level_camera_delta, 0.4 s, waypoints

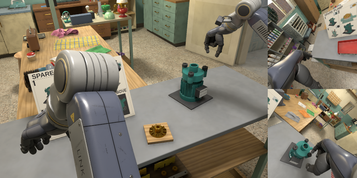R 336 377 888, 0 100 0, -46 0 89, 23, tips 15 20 124, 16 73 125, 6 43 75, -10 41 66, -22 39 60. L -163 338 307, 0 100 0, 89 0 -45, 96, tips 15 12 123, 21 -106 124, 4 -106 125, -13 -107 122, -28 -104 102. Base. Camera 667, -2 53 85, 100 4 0

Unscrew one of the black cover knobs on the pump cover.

R464533508500554500501t500501500i500500500m500500500r500500500l500500500 L500500500500500500500 B500500500
